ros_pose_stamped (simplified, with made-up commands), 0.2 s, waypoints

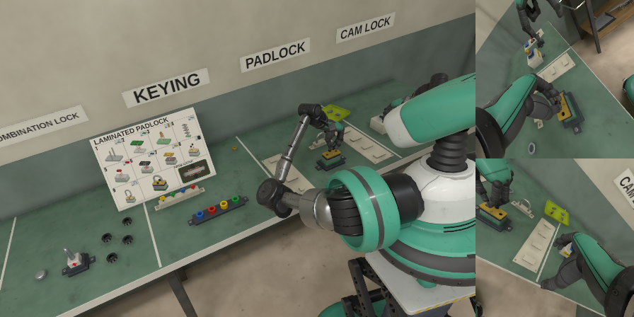R 463 -202 1021, 0 -1 -100, 98 19 0, 82, tips 15 -2 124, 24 95 125, 7 95 125, -10 40 66, -22 39 59. L 502 29 960, 0 -1 -100, -22 97 -1, 3, tips 15 -37 124, 24 -55 125, 6 -55 125, -10 -43 55, -22 -42 51. Camera -357 510 1701, 78 -9 -62, -22 -97 -13
right_pose: {position: {x: 0.4629, y: -0.2025, z: 1.0210}, orientation: {x: 0.637, y: 0.771, z: -0.004, w: 0.002}}
right_gripper: {position: 0.0820}
right_thumb: {thumb_x: 0.0151, thumb_y: -0.0018, thumb_z: 0.1244}
right_index: {index_x: 0.0240, index_y: 0.0950, index_z: 0.1250}
right_middle: {middle_x: 0.0067, middle_y: 0.0954, middle_z: 0.1252}
right_ring: {ring_x: -0.0098, ring_y: 0.0402, ring_z: 0.0657}
right_little: {little_x: -0.0217, little_y: 0.0390, little_z: 0.0593}
left_pose: {position: {x: 0.5019, y: 0.0287, z: 0.9604}, orientation: {x: -0.112, y: 0.994, z: -0.003, w: 0.001}}
left_gripper: {position: 0.0029}
left_thumb: {thumb_x: 0.0147, thumb_y: -0.0371, thumb_z: 0.1245}
left_index: {index_x: 0.0236, index_y: -0.0551, index_z: 0.1253}
left_middle: {middle_x: 0.0058, middle_y: -0.0549, middle_z: 0.1250}
left_ring: {ring_x: -0.0103, ring_y: -0.0428, ring_z: 0.0554}
left_little: {little_x: -0.0222, little_y: -0.0417, little_z: 0.0505}

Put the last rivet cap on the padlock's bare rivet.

right_pose: {position: {x: 0.4629, y: -0.2024, z: 1.0209}, orientation: {x: 0.637, y: 0.771, z: -0.004, w: 0.001}}
right_gripper: {position: 0.0822}
right_thumb: {thumb_x: 0.0154, thumb_y: -0.0019, thumb_z: 0.1243}
right_index: {index_x: 0.0240, index_y: 0.0952, index_z: 0.1250}
right_middle: {middle_x: 0.0067, middle_y: 0.0956, middle_z: 0.1252}
right_ring: {ring_x: -0.0098, ring_y: 0.0403, ring_z: 0.0658}
right_little: {little_x: -0.0211, little_y: 0.0397, little_z: 0.0586}
left_pose: {position: {x: 0.5019, y: 0.0247, z: 0.9570}, orientation: {x: -0.104, y: 0.995, z: -0.003, w: 0.001}}
left_gripper: {position: 0.0000}
left_thumb: {thumb_x: 0.0159, thumb_y: -0.0474, thumb_z: 0.1212}
left_index: {index_x: 0.0226, index_y: -0.0499, index_z: 0.1239}
left_middle: {middle_x: 0.0060, middle_y: -0.0508, middle_z: 0.1234}
left_ring: {ring_x: -0.0106, ring_y: -0.0423, ring_z: 0.0558}
left_little: {little_x: -0.0217, little_y: -0.0416, little_z: 0.0509}
